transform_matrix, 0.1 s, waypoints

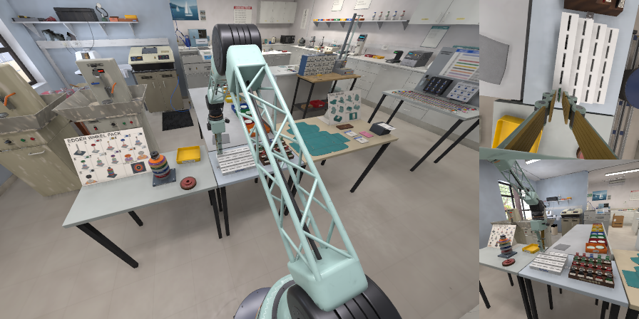R 959 18 107, 0 0 -100, -100 0 0, 18. Camera 60 182 787, 72 -25 -65, -33 -94 0
matrix: -0.003 -1.000 -0.001 0.959 -1.000 0.003 -0.002 0.018 0.002 0.001 -1.000 0.107; gripper: 0.018

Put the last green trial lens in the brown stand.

matrix: -0.005 -1.000 0.000 0.959 -1.000 0.005 0.005 0.018 -0.005 0.000 -1.000 0.107; gripper: 0.000
